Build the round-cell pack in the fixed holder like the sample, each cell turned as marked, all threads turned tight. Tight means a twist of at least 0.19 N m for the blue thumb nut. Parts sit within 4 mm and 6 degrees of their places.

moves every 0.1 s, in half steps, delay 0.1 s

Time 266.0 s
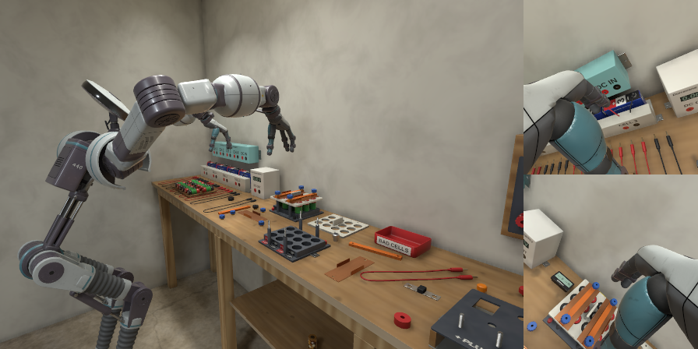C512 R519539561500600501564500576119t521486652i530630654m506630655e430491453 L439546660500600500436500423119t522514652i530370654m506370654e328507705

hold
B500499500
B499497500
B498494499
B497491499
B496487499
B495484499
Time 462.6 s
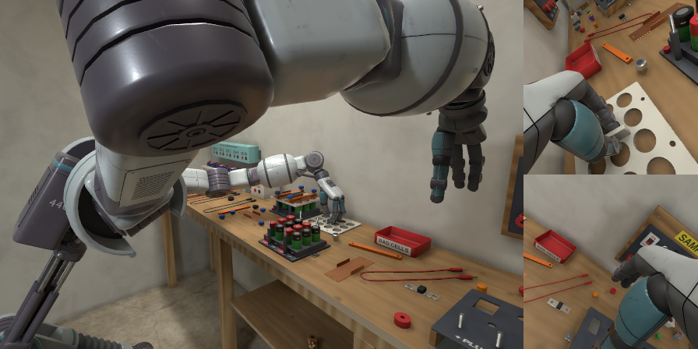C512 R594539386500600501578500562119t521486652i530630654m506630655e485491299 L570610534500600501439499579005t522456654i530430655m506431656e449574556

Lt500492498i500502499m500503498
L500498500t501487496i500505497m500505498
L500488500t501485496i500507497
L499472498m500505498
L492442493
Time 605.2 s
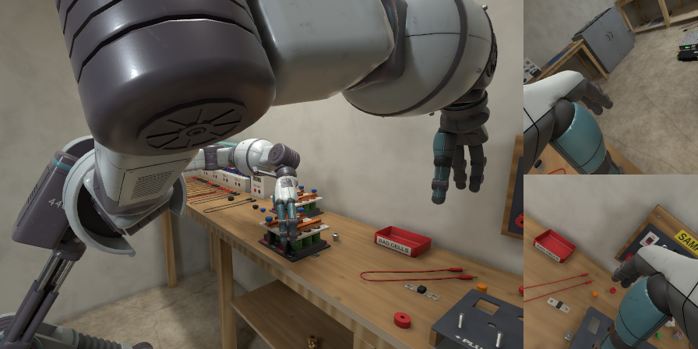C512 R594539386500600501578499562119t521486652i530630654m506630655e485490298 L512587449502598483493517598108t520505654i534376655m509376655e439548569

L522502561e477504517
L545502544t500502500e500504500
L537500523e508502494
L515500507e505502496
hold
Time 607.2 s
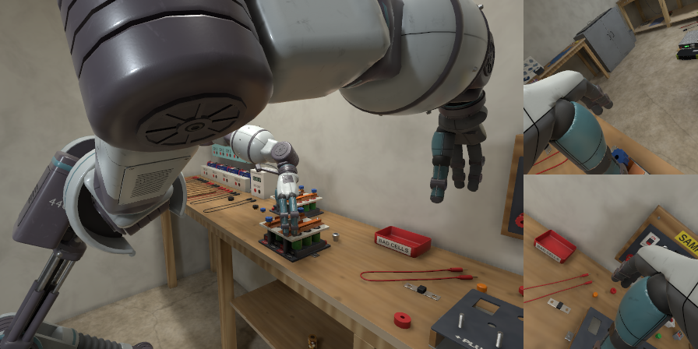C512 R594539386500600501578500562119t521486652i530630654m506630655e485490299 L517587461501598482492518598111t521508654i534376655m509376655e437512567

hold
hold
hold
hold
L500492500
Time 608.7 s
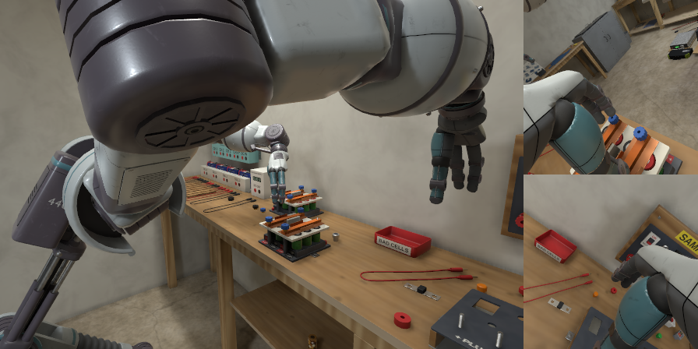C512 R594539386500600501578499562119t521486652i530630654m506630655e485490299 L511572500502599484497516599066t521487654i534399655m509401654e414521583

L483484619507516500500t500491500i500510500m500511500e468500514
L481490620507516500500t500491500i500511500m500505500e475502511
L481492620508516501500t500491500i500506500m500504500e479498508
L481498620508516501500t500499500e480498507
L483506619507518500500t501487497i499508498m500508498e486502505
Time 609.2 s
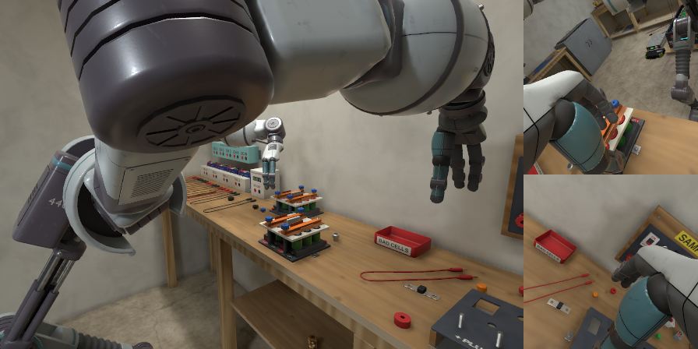C512 R594539386500600501578499562119t521486652i530630654m506630655e485490299 L506569533501599489511511599043t521475654i534411655m509412654e406521586

L481518620508518501500t500499500i500501500m500501500e491508504
L482524617508518501500t500497500i500502500m500501500e495512504
L484536611507516500500t500503501i501497501m500496501e502514503
L485552605507516500500e502520503
L486570592510518500500e510516500
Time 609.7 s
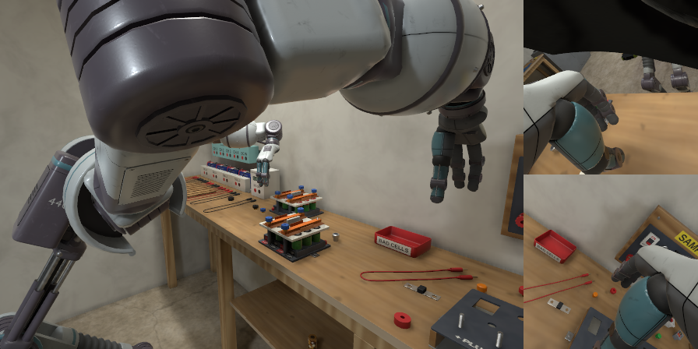C512 R594539386500600501578499562119t521486652i530630654m506630655e485490299 L501575561500600493525507597038t521472653i534413655m509413654e404525587

L488588578510518500500e512518499
L493596558509516498500e514524499
L496598538507514500500e512534499
L498578521507512500500e516528498
L499554508504508499500e507522500
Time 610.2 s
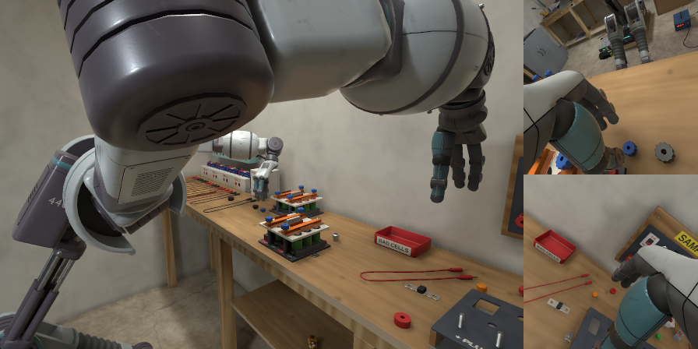C512 R594539386500600501578500562119t521486652i530630654m506630655e485490299 L498601578500600499540501592039t521472653i534413655m509412654e407534587

L501524502e504504499
Le500502500
L500498500
hold
hold
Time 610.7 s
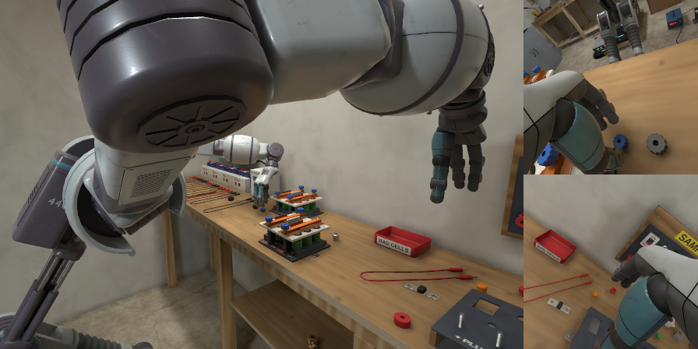C512 R594539386500600501578500562119t521486652i530630654m506630655e485490299 L498604579500600500541500591039t521472653i534413655m509412654e407535587

L500506500
L499510498500502500500
L499520498
L499526498
L499530498501500502500
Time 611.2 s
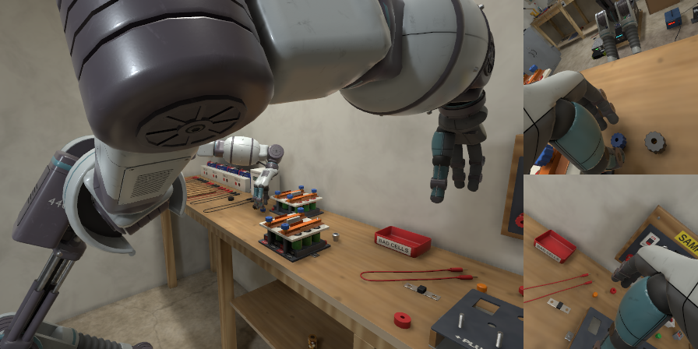C512 R594539386500600501578500562119t521486652i530630654m506630655e485490299 L498607578500600500542500591039t521472653i534413655m509412654e407536588

L500526500
L500518500
L500510500t500497500i500503500m500501500
L500504500t500494500i500507500m500505500e502492499
Lt500491500i500510500m500508500e502492499
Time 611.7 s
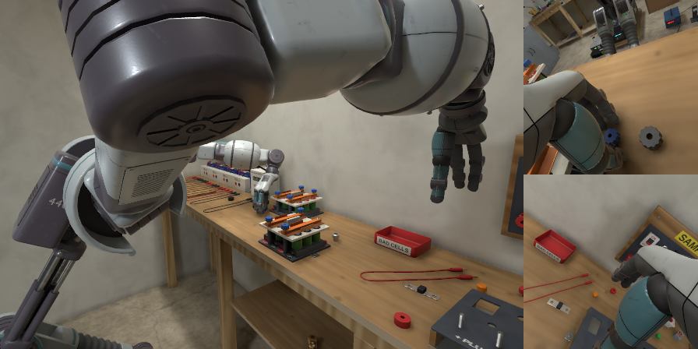C512 R594539386500600501578500562119t521486652i530630654m506630655e485490299 L498612578500600501542499591037t522471653i534414655m509412654e408539587

L500500500t500489500i500507500m500511500
Lt500496500i500507499m500505500
Lt500496500m500505500
Lt500498499i499503499m500501499
Lt501492498i499503499m500503499
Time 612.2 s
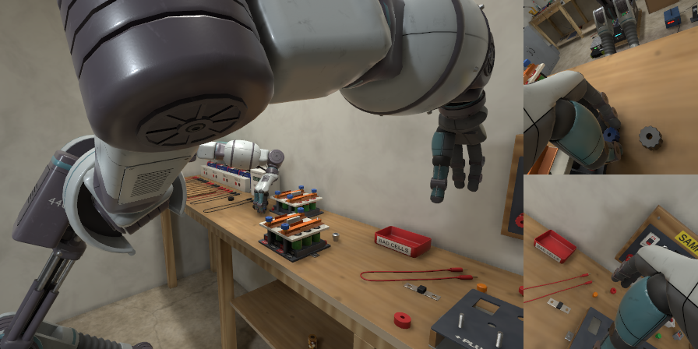C512 R594539386500600501578500562119t521486652i530630654m506630655e485490299 L498612578500600501542499591019t522463654i534424655m509422655e408538587

Lt501490497i499504499m500503498
hold
Li499506499m500504499e494520502
Le492538503
Le494544502
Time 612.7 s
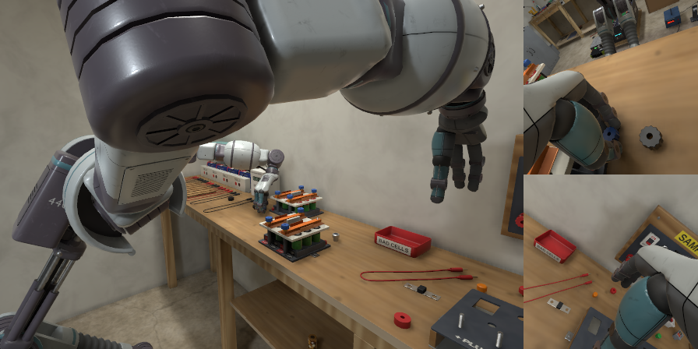C512 R594539386500600501578500562119t521486652i530630654m506630655e485490299 L498612578500600501542499591017t522461653i534424655m509422654e407542588

Le493544500
Le494546499
L499502498500500500500
hold
Lt500490497m499504498
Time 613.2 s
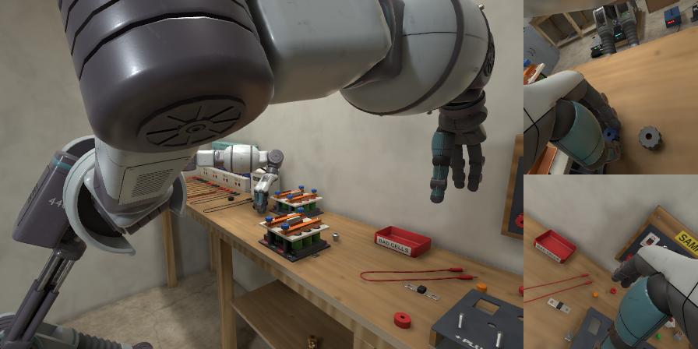C512 R594539386500600501578500562119t521486652i530630654m506630655e485490299 L498612578500600501542499591017t522461653i534424655m509423654e406550588

Lt500491498i499505498
hold
Lt501491498
L502496499500498500500
L502484499500494500500
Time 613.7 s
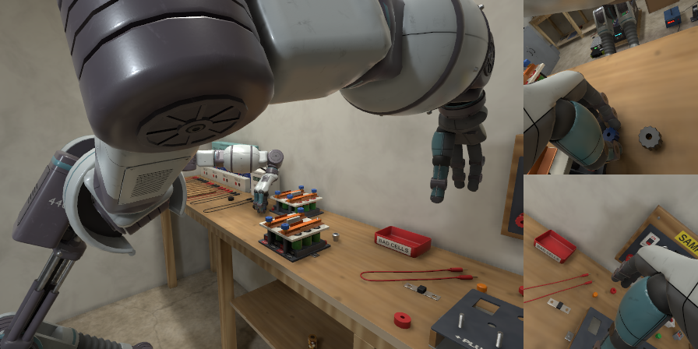C512 R594539386500600501578500562119t521486652i530630654m506630655e485490299 L498612578500600501541499591017t521461653i534424655m508423654e406550588

L502466499500484500500
L504440495500466500500
L506418488500446500500
L512402479500432500500e447466516
L519398469499424498500t501489497i499506498m500504498e445456516
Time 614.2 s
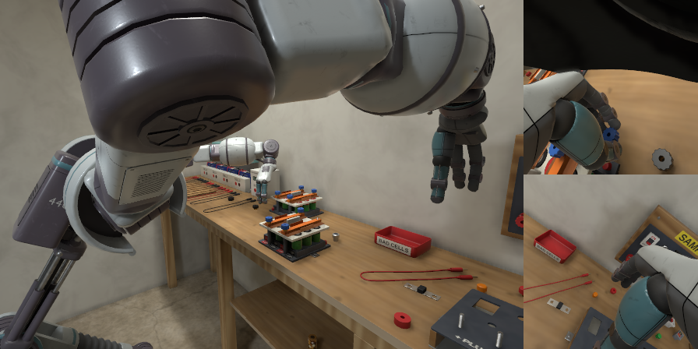C512 R594539386500600501578500562119t521486652i530630654m506630655e485490299 L499598576499600502511498599017t521461653i534424655m508423654e401547590

L527402456499420498500t501487496m500505498e441456514
L531412445499420498500i499507498e448460511
L537424436499420498500e458456506
L541430428498420497500e470450502
L545444423498424497500e480450500
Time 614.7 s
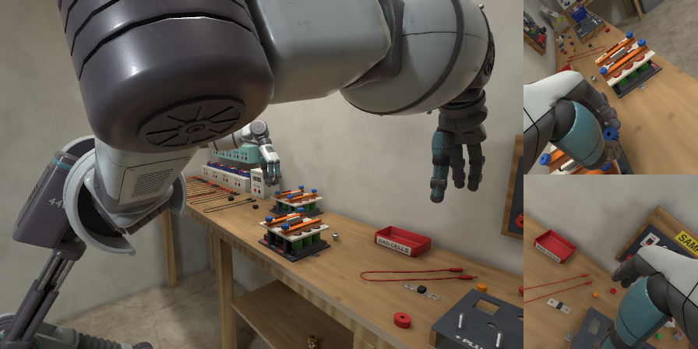C512 R594539386500600501578500562119t521486652i530630654m506630655e485490299 L508574562498600502442498581016t521460653i534424655m509423654e388534593

L544458421500428497500e495442494
L544466421500432497500e507440490
L542476422499434496500e521440485
L543484424500436497500e530436480
L543486426500438497500e547432473
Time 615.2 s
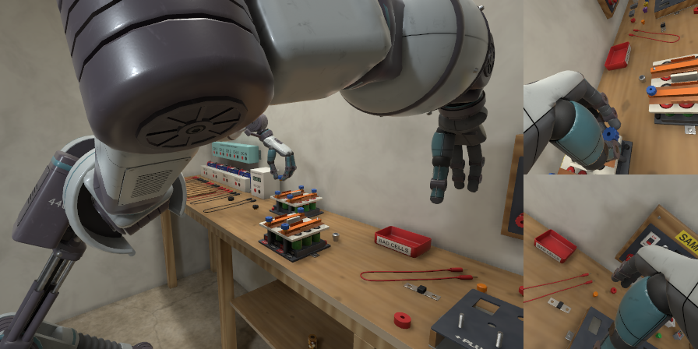C512 R594539386500600501578500562119t521486652i530630654m506630655e485490299 L519564542498600500404498529016t521460653i534424655m509423654e389519590

L542492425500438497500e561442468
L544498421502436499500e585478467
L547506416502434499500e607506464
L552514412502434499500e621498449
L556520407502436499500e630482430
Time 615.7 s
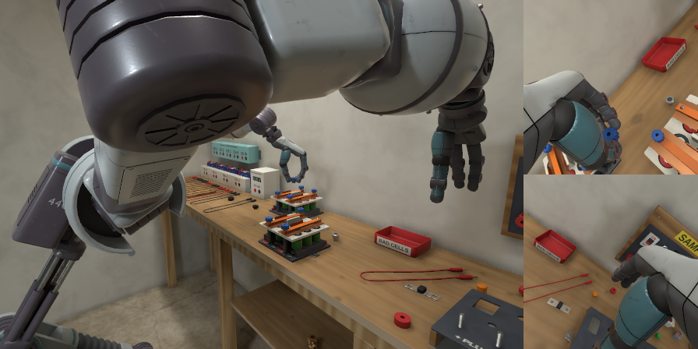C512 R594539386500600501578500562119t521486652i530630654m506630655e485490299 L531563521499600498404499471016t521460653i534424655m509423654e409509582

L555530403502450499500e624480422
L553544404504470499500e614494422
L547560416504486499500e594516436
L541570430e572528452
L527566453e548530470
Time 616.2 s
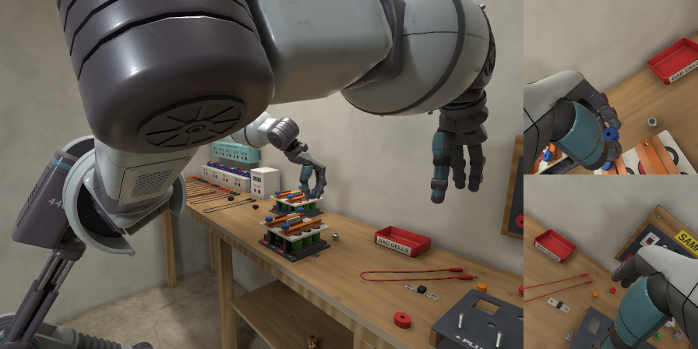C512 R594539386500600501578500562119t521486652i530630654m506630655e485490299 L545574497499600499418499442016t521460653i534424655m509423654e439508563

L515550474e529522482
L508528487t502488497e512514493
Lt502492498i499505498m500504499
hold
hold
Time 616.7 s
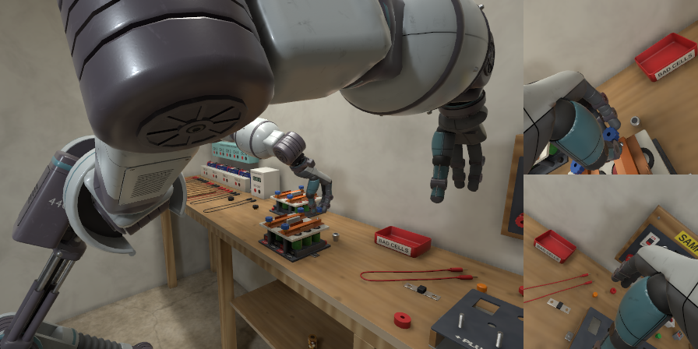C512 R594539386500600501578500562119t521486652i530630654m506630655e485490299 L548584491500600500418500442017t522461653i534424654m509423654e447513558

L497502500499500498500
L499506498
L496508498499500498500
L496510498499500496500
L496510498
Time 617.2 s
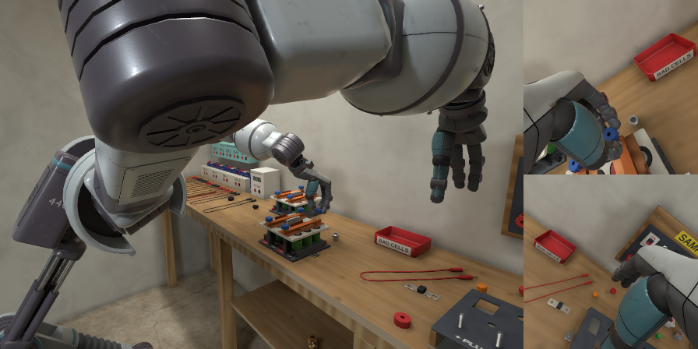C512 R594539386500600501578500562119t521486652i530630654m506630655e485490299 L548585491501600499418500442017t522461653i534424654m509423654e446514559

L498508497499500498500
hold
hold
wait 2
L501500502500498500500
L501504502
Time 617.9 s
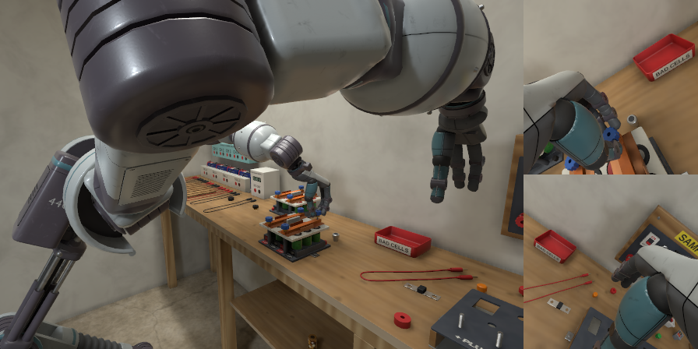C512 R594539386500600501578500562119t521486652i530630654m506630655e485490299 L547586490503600498418501442017t522461653i534424654m509423654e446515560

L500506500
L500510500
L500510500
L500510500
L500506500
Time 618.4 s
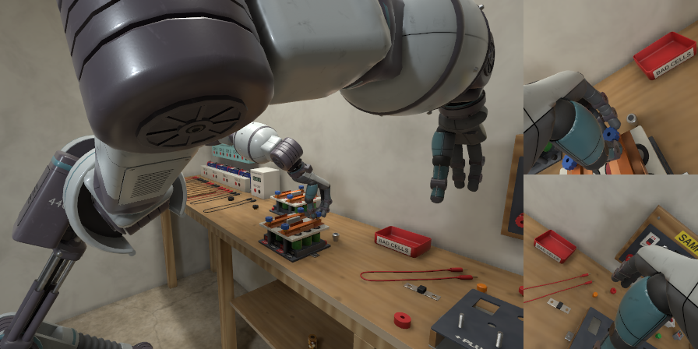C512 R594539386500600501578500562119t521486652i530630654m506630655e485490299 L547588491503600498419501442017t522461653i534424654m509423654e447516560

L500502500503500500500t500491498i499505499
Lt500490497i499506499
L500502500500500500500t500491498
hold
L501502502500502500500t500489497m500505498
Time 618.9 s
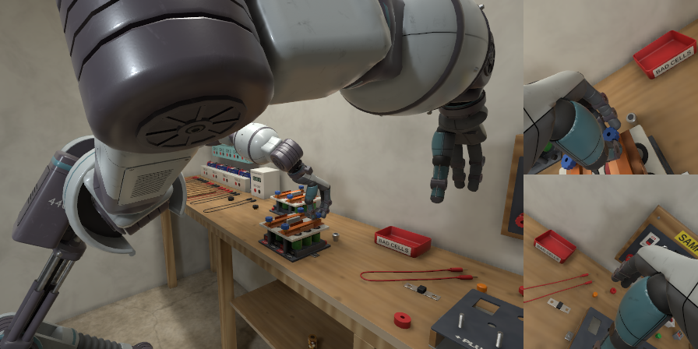C512 R594539386500600501578500562119t521486652i530630654m506630655e485490299 L547589491503600499419502442016t522461653i534425655m509423654e447516559

L500502500500516500500t500487497i498507498m500506498
L500502503500534500500e475502523
L500502503500556500500
L500502503500572500500t501487496i499507498m500505498e455518543
L501502504498580501500
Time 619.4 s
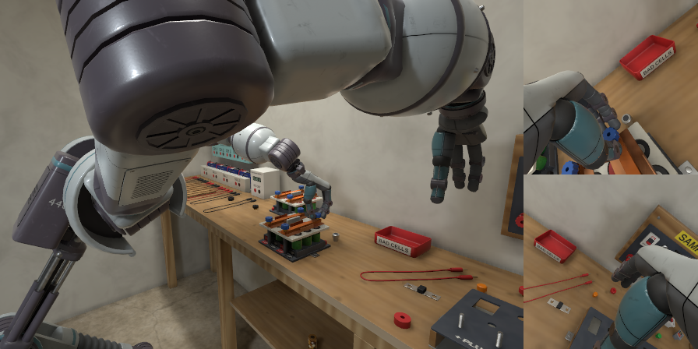C512 R594539386500600501578499562119t521486652i530630654m506630655e485490299 L547589491502600499405502469016t521461653i533424655m509423654e440518566

Re500498500 L502504503498580501500e460520537
L502504503497574500500e471510524
L502502503499568498500
L502502503497566500500
L504502502498566501500
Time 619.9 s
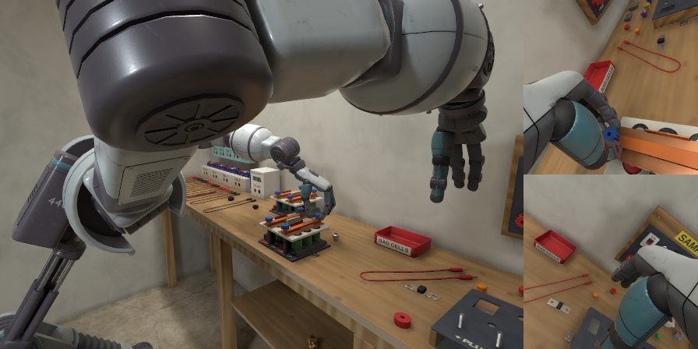C512 R594539386500600501578499562119t521486652i530630654m506630655e485490299 L547589491501600499407501536016t522461653i534424655m509424654e434524572

L504502499498566501500e516592501
L503502500498570501500e526622491
L504504502498574501500
L503504500498578501500
L503502500498578501500
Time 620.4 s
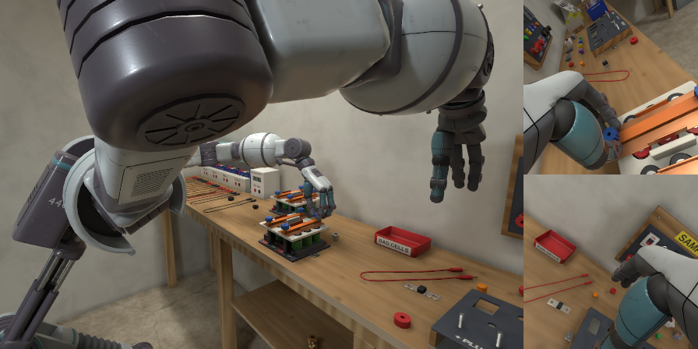C512 R594539387500600501578500562119t521486652i530630654m506630655e485490299 L548589492499600499447501585016t522461653i534424655m509424654e441546568

L504504499498566501500
L504504499500550500500t499488496e542506462
L502502499500528500500
Lt499490498i499506498m500503499
L503500498497502500500t500496499i500502499m500501499
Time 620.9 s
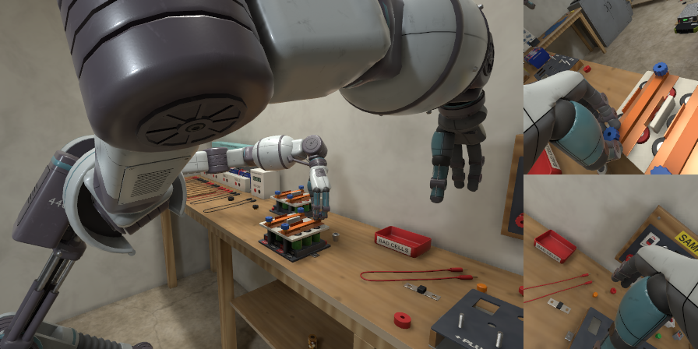C512 R594539386500600501578500562119t521486652i530630654m506630655e485490299 L548589492499600498490502599016t522461653i534425655m509424654e449550561

L501496494493500498500t501500500i500499500m500499500
L502494493489490495500
L503494490486478495500t500499499i500498500m500498500
L503494490485464496500t499498499i500498500
L503494490485452496500t499498499i500496500m500497500e452510540
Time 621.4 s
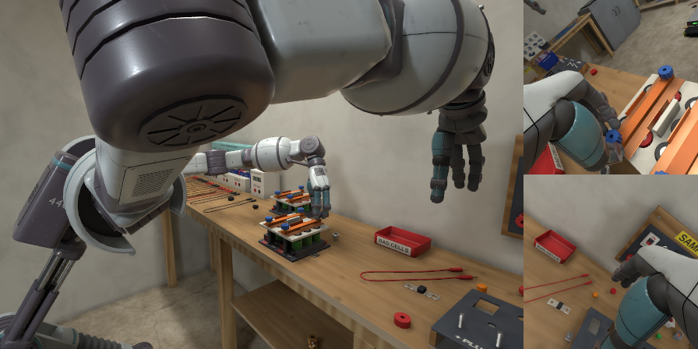C512 R594539387500600501578500562119t521486652i530630654m506630655e485490299 L548588490502600490479510597024t523468654i534423655m509423654e444554565

L506494491489446495500t499499499i500492500m500494500e452494540
L507494490494446495500t500502499i500489500m500490501e454484536
L509494489496446498500t500505499i500488500m500488501e464468529
L510496490499446498500t501507499i500489500m500488501e474454522
L510496493499446498500t502509499i500489500m500488500e482446516
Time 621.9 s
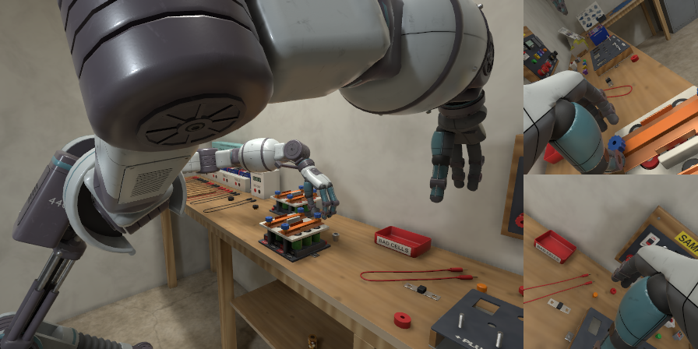C512 R594539387500600501578500562119t521486652i530630654m506630655e485490299 L550587489510599487440516578045t520477653i534412655m509413654e435550572

L509496496499446498500t503511499i500489500m500489500e485446511
L509496498499446498500t503512499i500489500m500489500
L513494501500446497500t502514499i500489500m500489500
L514498502500454497500t500510501i500489500m500489500
L511496502500466497500t499507501i500489500m500489500
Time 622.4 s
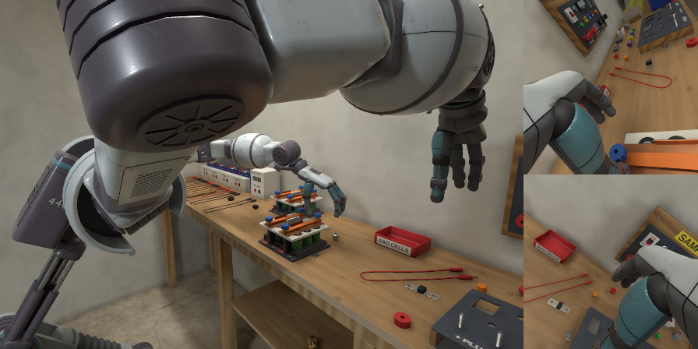C512 R594539386500600501578500562119t521486652i530630654m506630655e485490299 L554586489515599494408517536084t522497652i534393655m509393655e434536574

L507498502502482499500t499506501i500489500m500489500
L503498500t500508501i500490500m500489500
Li500492500m500492500
L500500500499500498500t500503500
L500500500
